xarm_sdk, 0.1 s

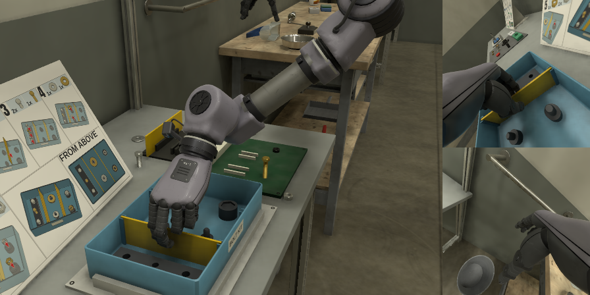R 390 -270 242, 0 0 -100, 100 0 0, 96, tips 15 -12 123, 26 105 124, 5 106 125, -16 106 122, -40 102 103. L 230 679 46, 2 9 -100, -7 -99 -9, 15, tips 15 -32 124, 22 -62 125, 5 -61 125, -11 -40 65, -27 -38 59. Base. Camera -91 1225 513, 35 -83 -44, -92 -38 0
right.set_servo_cartesian([390.4, -270.3, 242.4, 179.9, 0.0, 89.8])
right.set_gripper_position(850)
right.move_thumb(15.0, -12.0, 123.1)
right.move_index(25.9, 105.4, 124.4)
right.move_middle(5.0, 106.3, 125.3)
right.move_ring(-16.1, 106.2, 121.7)
right.move_little(-39.7, 102.0, 103.2)
left.set_servo_cartesian([229.7, 679.2, 45.8, -174.7, -0.8, -4.0])
left.set_gripper_position(132)
left.move_thumb(14.9, -31.7, 124.2)
left.move_index(21.8, -61.9, 125.4)
left.move_middle(5.0, -61.4, 125.0)
left.move_ring(-11.3, -40.2, 65.3)
left.move_little(-27.1, -37.9, 58.7)
base.move(0.0, 0.0, 0.0)

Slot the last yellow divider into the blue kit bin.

left.set_servo_cartesian([229.7, 679.2, 52.8, -174.7, -0.8, -4.0])
left.move_thumb(14.9, -31.8, 124.2)
left.move_index(21.9, -61.3, 125.4)
left.move_middle(5.0, -61.0, 125.1)
left.move_ring(-11.5, -40.5, 65.9)
left.move_little(-27.2, -38.0, 59.2)
base.move(0.0, 0.1, 0.0)
